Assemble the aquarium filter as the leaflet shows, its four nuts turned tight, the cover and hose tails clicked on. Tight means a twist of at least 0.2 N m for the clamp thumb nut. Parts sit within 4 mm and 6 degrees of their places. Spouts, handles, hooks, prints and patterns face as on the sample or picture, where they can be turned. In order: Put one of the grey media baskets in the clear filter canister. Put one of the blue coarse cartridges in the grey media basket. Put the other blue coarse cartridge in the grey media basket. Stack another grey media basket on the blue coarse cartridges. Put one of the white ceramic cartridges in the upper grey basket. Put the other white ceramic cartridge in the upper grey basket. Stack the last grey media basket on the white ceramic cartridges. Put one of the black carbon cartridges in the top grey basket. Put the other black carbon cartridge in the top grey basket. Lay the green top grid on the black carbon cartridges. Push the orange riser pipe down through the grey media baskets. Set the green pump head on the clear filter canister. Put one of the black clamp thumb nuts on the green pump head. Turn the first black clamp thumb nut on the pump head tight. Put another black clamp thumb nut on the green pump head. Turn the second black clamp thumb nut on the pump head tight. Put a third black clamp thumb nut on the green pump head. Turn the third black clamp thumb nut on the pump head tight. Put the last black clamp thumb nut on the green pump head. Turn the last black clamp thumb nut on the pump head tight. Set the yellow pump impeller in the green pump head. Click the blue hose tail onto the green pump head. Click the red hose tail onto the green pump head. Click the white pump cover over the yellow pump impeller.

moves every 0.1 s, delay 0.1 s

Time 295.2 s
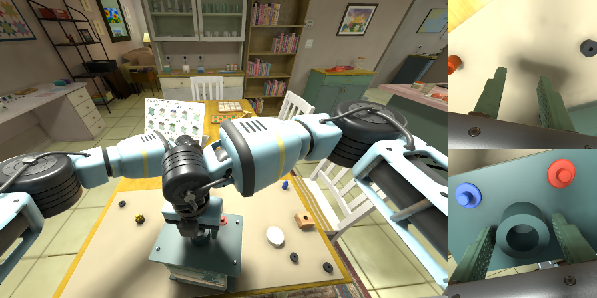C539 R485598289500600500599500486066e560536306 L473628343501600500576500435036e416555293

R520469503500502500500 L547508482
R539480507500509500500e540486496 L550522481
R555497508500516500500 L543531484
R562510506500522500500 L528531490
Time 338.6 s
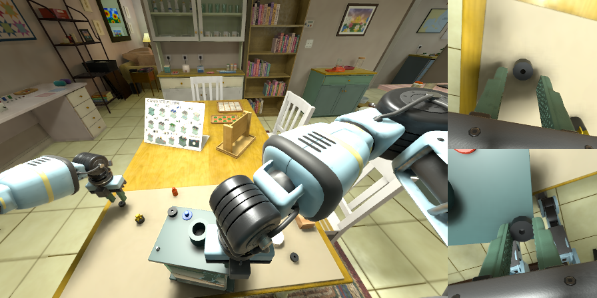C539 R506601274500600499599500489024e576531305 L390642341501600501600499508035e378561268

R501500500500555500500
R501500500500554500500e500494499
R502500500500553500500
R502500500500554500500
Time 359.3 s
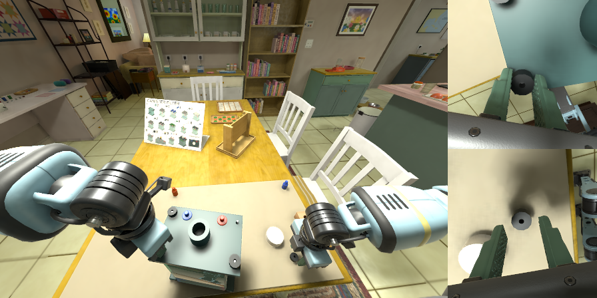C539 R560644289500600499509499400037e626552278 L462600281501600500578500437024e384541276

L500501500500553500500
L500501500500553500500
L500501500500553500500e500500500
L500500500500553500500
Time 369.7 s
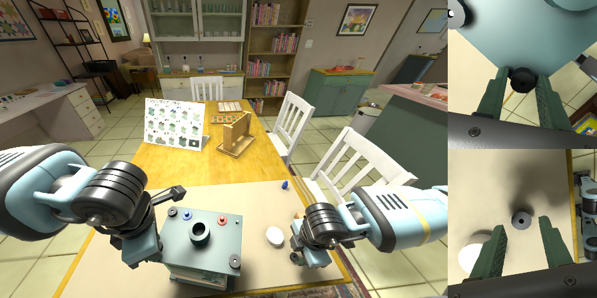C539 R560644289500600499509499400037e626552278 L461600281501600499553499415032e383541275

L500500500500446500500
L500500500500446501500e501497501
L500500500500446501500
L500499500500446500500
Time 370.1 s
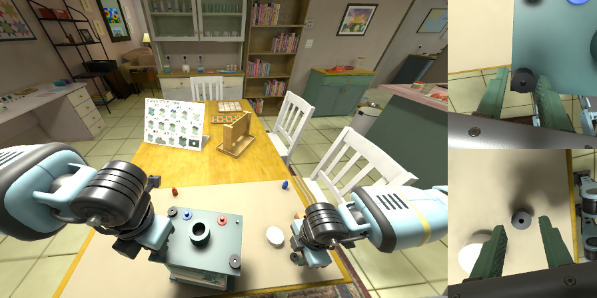C539 R560643289500600499509499400037e626552278 L461600281500600499598500480032e384540275

L500500500500445500500e500498500
L500500500500446500500
L500500500500450500500
L500500500500454500500e499497499
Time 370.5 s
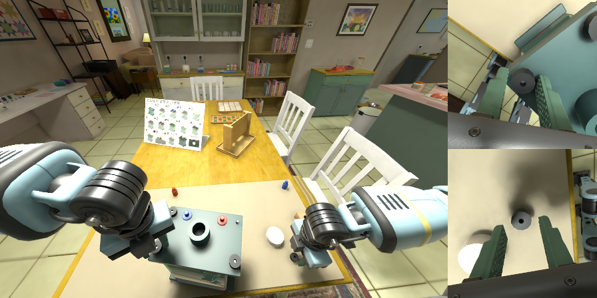C539 R560643289500600499509499400037e626551278 L461600281500600499582500557032e384539275

L500500500500464500500
L500500500500476500495
L500500500500495500500
L500500500500514500495
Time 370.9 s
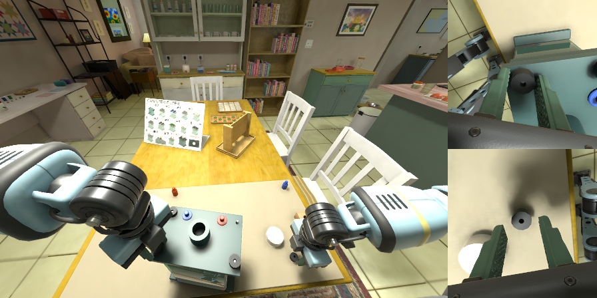C539 R560644289500600499509499400037e626552278 L461600281501600499548500588027e383539275

L500500500500531500495
L500500500500542500495e502501501
L500500499500549500500
L500500499500553500495
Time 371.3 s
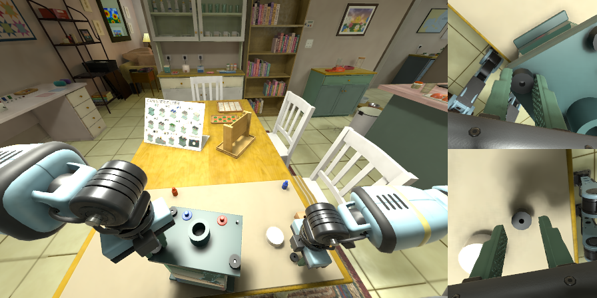C539 R560643289500600499509499400037e626551278 L461600281501600499584500554024e384539275

L500500499500554500500e501499500
L500500499500554500500
L499500499500555500500
L499500499500555500500
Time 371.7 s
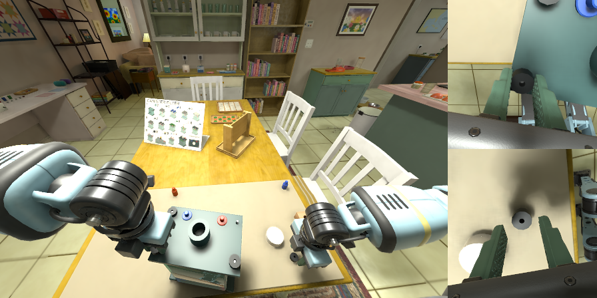C539 R560644289500600499509499400037e626551278 L461600281501600499597499477024e384540275

L499500499500554500500e501500500
L499500499500553500500
L499500499500554501500
L499500499500555501500e501501501
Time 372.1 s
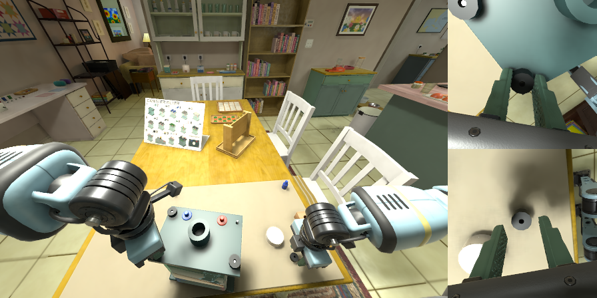C539 R560643289500600499509499400037e626551278 L461600281501600499550499413024e383541275

L499500500500554500500
L499500500500554500500
L499500500500554500500e498500499
L499500500500554500500
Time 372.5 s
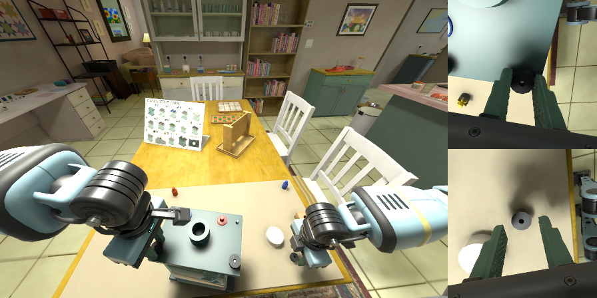C539 R560643289500600499509499400037e626551278 L461600281501600499470500404024e384542276

L499500500500554500500
L499500500500555500500e500501500
L499500500500554500500
L499500501500554500500
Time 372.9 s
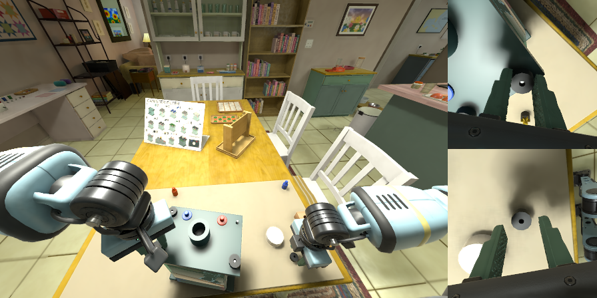C539 R560644289500600499509499400037e626551278 L461600281501600499410500456024e383542276

L499500501500554500500e500500500
L499500501501554500500
L499500501501554500500
L499500501500554500500e501500500
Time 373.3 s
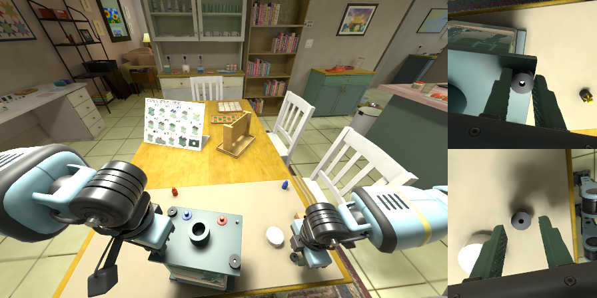C539 R560643289500600499509499400037e626551278 L461600281501600500406501535024e383543276

L500500501500551501504
L500500500500546500500
L500500500500536500500
L500500500500525500500
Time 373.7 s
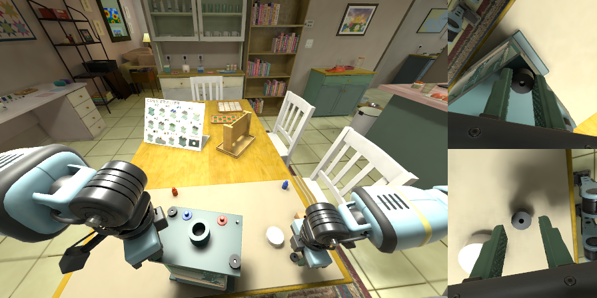C539 R560643289500600499509499400037e626551278 L461600281501600499453501588024e383543275

L500500500500513500500
hold
hold
L500500500500491500510e500496500
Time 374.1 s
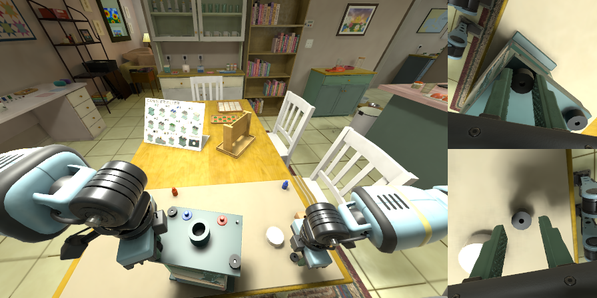C539 R560643289500600499509499400037e626551278 L461600281500600499468501595024e383544276

L500500500500480500508
L500500500500468500500
L500500500500458500500
L500500500500451500500e501498500
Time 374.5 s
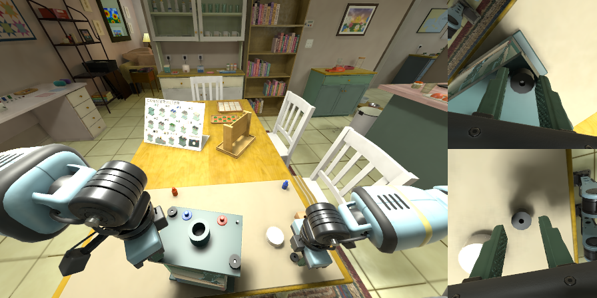C539 R560643289500600499509499400037e627551278 L461600281500600499437501577032e383543275

L500500500500447500500
L500500500500447500500
L500500500500446500500e500497500
L500500500500445500500
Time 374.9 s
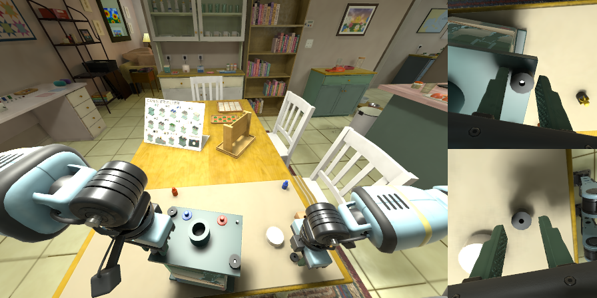C539 R560643289500600499509499400037e626551278 L461600281500600499401500510032e383543276

L500500500500445500500
L500500500500445500500e501498500
L500500500500446500500
L500500500500446500500
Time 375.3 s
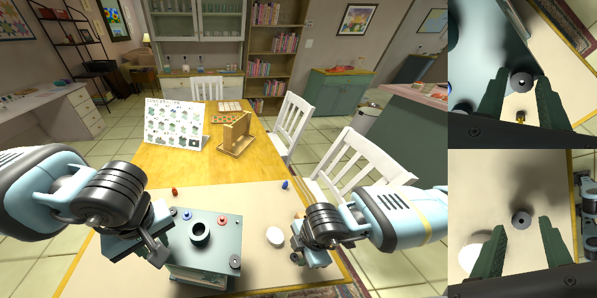C539 R560643289500600499509499400037e627551278 L461600281500600499425500434032e384542276

L500500500500446500500e501498500
L500499500500445500500
L500500500500445500500
L500500500500445500500e500498500
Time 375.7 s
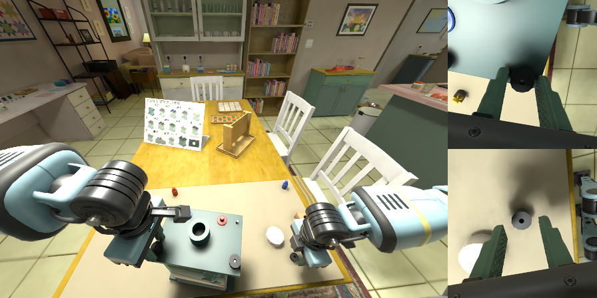C539 R560643289500600499509499400037e626551278 L461600281500600499497499400032e384541276

L500500500501446500500
L500500500501446500500
L500500500500445500500e501497500
L500500500500445500500
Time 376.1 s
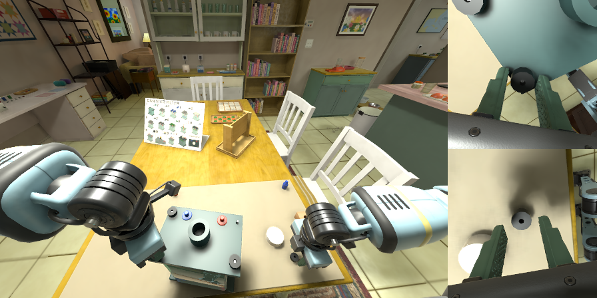C539 R560643289500600499509499400037e627551278 L461600281500600500571500429032e384541275

L500500500500446500500
L500500500500449500500e501498500
L500500500500453500500
L500499500500464500500
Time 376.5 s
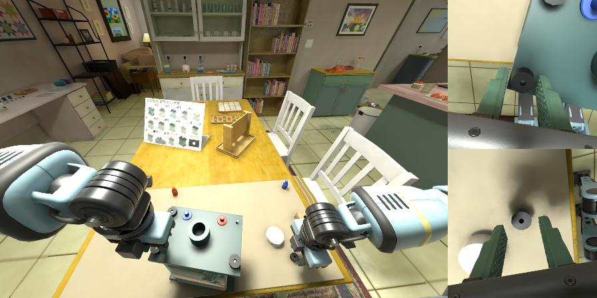C539 R560643289500600499509499400037e626552278 L461600281500600500600500500032e384540276

L500500500500476500495
L500500500500495500500
L500500500500513500495
L500500500500528500500e500498500
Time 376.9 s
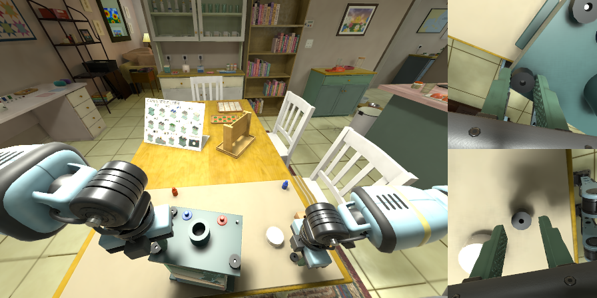C539 R560644289500600499509499400037e626551278 L461600281500600500597500523025e384540276

L499500500500538500495
L499500500500544500500
L499500500500548500495
L499500500500550500500e499499499
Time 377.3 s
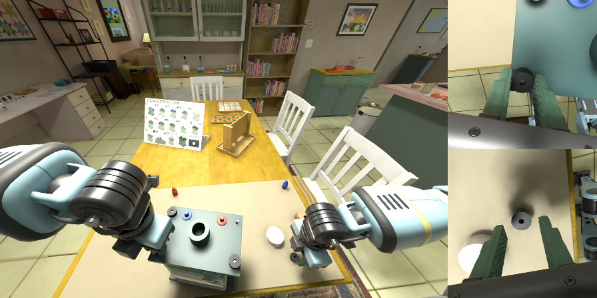C539 R560643289500600499509499400037e626551278 L461600281500600500594499466025e383540275

L499500500500549500500
L499500500500549500500
L499500500500549500500
L499500500500549500500e501500500
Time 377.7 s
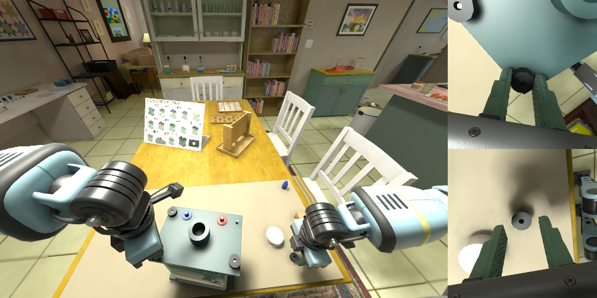C539 R560644289500600499509499400037e626552278 L461600281501600500546499411025e383541275

L499500500500549500500
L499500500500550500500
L499500500500549500500
L499500500500549500500e501499500
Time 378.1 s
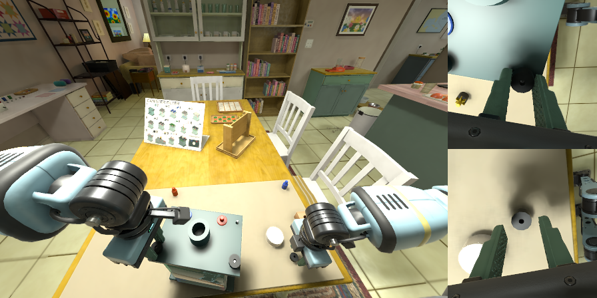C539 R560644289500600499509499400037e626551278 L461600281501600499473499404025e383542275

L499500500500549500500
L499500500500550500500
L499500500500550500500
L499500500500547500500e500499500
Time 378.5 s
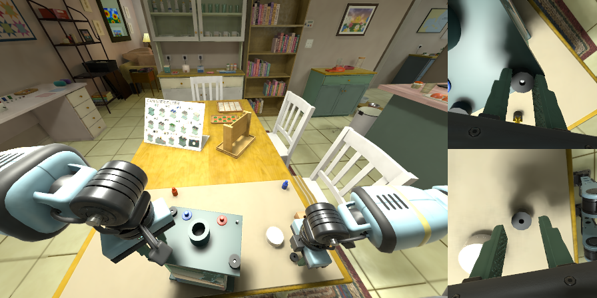C539 R560644289500600499509499400037e626551278 L461600281501600499415500447025e383543275

L500500500500542500500
L500500499500534500500
L499500499500524500500
L499500499500513500500
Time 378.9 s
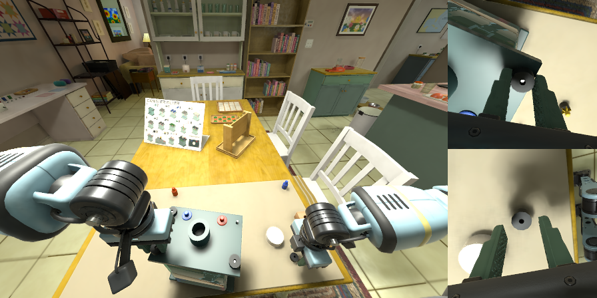C539 R560643289500600499509499400037e626551278 L461600281501600499400501500024e383543276

L499500499500504501504
hold
hold
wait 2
L499500500500505500500
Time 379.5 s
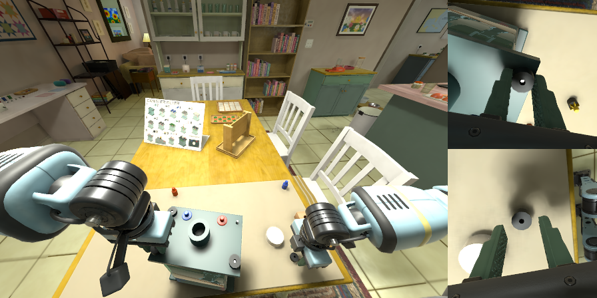C539 R560643289500600499509499400037e626551278 L461600281501600499400501507023e383543275

L499500500500511500500
L499500499500517500500
L499500499500521501500
L499500499500519501500e501497501
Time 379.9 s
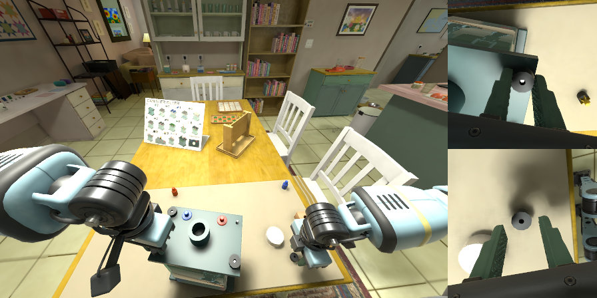C539 R560643289500600499509499400037e626551278 L461600281501600500403501524024e383543275

L499500500500515500500
L499500500500509500500
hold
hold
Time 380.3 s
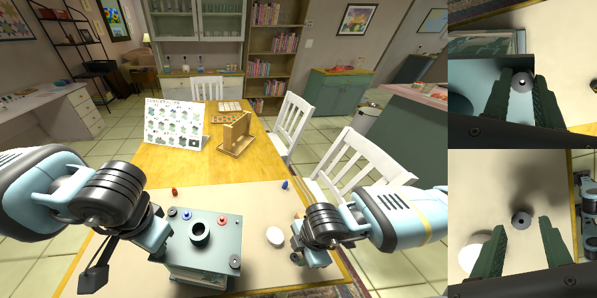C539 R560643289500600499509499400037e626551278 L461600281501600500408501540024e383543275

R499509501 L499500500500501501511
R498518501501500501500e497513501
R499519500e498518498
R500515500e499514498
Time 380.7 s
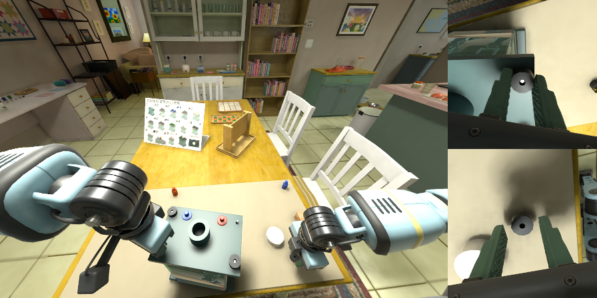C539 R559647289500600499509499400037e626554279 L461600281501600499408501540024e383543275

R500509500e499507500
Re498502501
hold
R500500500500500500463
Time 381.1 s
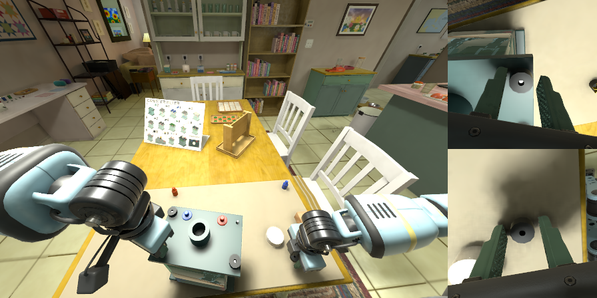C539 R559651289500600499509500400037e626558278 L461600281500600499409500541035e383543275

hold
R500500500
hold
hold
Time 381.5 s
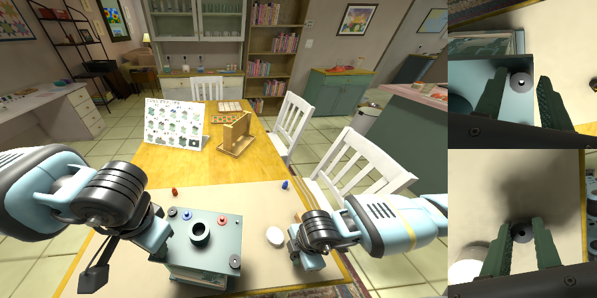C539 R559651289499600499509499400023e625558278 L461600281500600499409500541035e384543276

hold
R500488500500499500500 L500491500
R498475500500495500500 L498482502500499500500
R492463501500483500500 L485483514500491500500
R486458501500470499500 L472491526500480500500
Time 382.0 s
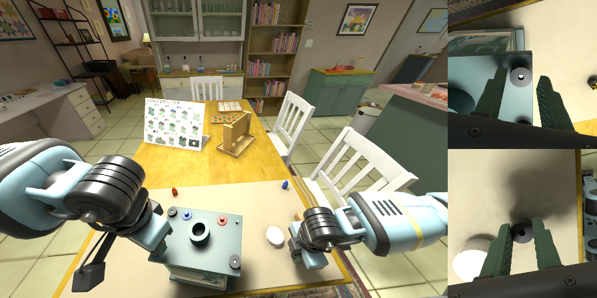C539 R559646289499600500512500401023e627555278 L461596281500600500408500540035e383541275

R481459502500460499500 L465502531500467500500
R479465503500454499500e485476516 L465511531500457500489e481505480
R478469503500452499500e482475518 L468517530500453500500e485506483
R477470503500451500500e481477517 L469519529500451500500e489507486
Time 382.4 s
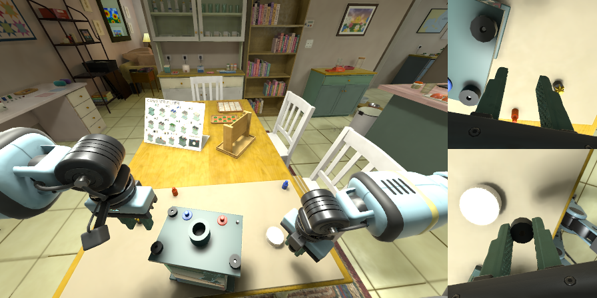C539 R552629291500600500563500422023e623546282 L448596293500600499400500496027e375542267

R476471503499452500500e481479515 L470522527500452500500
R475472503499453500500e478480515 L471523526501452501500
R474473504500452500500e478481514 L472523526501452501500
R473474504500452500500e475484514 L472527525500451500500
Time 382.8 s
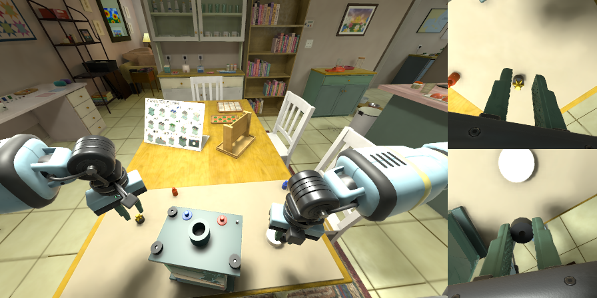C539 R541616292500600499599500483023e614536289 L435605306501600500429500430024e371545262

R471474504500452500500e475482513 L474527525501451500500
R471476503500452500500 L475532522501453500500
R470476504500451500500 L477536522501456500500
R469478504500453500500 L480542518500461500500
